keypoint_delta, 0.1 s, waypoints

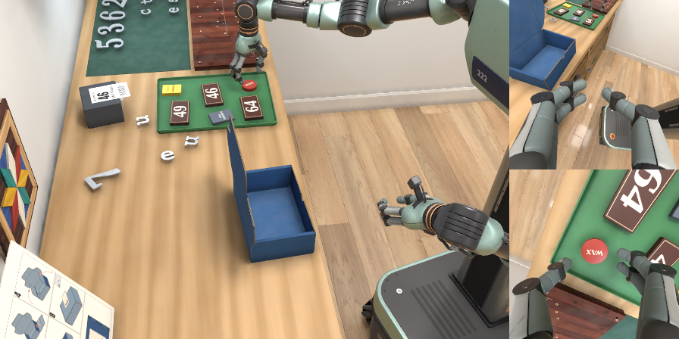R -20 1079 1565, 0 100 0, -75 0 -66, 66, tips 0 -42 146, 12 41 147, -12 42 147. L 301 939 868, -30 57 76, 89 -11 43, 22, tips 0 20 145, 12 -19 147, -12 -19 146. Base. Camera 1957, 0 69 72, 100 0 0

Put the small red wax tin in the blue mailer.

R499515500501501500500501501i500500500m500500500 L499500500504499502496500498t500500500i500499500m500500500 B500500500
